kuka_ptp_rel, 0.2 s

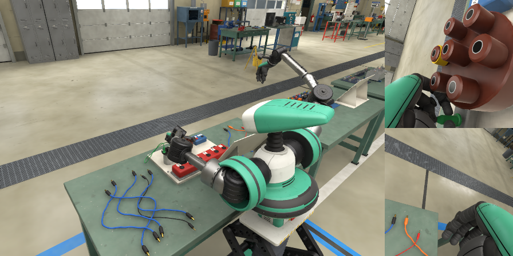R joints -4 127 35 68 106 -82 21, 520 -496 461, 1 0 -100, 92 -39 1, 27, tips 15 26 124, 21 68 126, 4 68 125, -12 69 122, -28 71 109. L joints 103 12 -113 56 72 -38 18, 733 46 52, 26 28 -92, -80 60 -4, 0, tips 17 -35 106, 21 -57 109, 6 -45 63, -10 -43 57, -22 -42 51. Torso joints 204. Base. Camera -349 776 917, 67 -56 -48, -63 -78 4

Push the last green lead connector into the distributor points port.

R: PTP_REL {A1 0.31, A2 -0.21, A3 -0.07, A4 0.31, A5 -0.13, A6 -0.08, A7 0.09}
R: GRIP(27.8)
L: PTP_REL {A1 3.20, A2 1.44, A3 1.42, A4 4.35, A5 -0.08, A6 -3.42, A7 1.22}
L: GRIP(5.9)
L: SET_thumb({thumb_x -0.7, thumb_y 13.2, thumb_z 4.4})
L: SET_index({index_x -1.8, index_y -14.6, index_z 3.5})
L: SET_middle({middle_x 0.0, middle_y 1.0, middle_z 5.3})
L: SET_ring({ring_x 0.1, ring_y 0.7, ring_z 5.1})
L: SET_little({little_x -0.1, little_y 0.8, little_z 4.8})
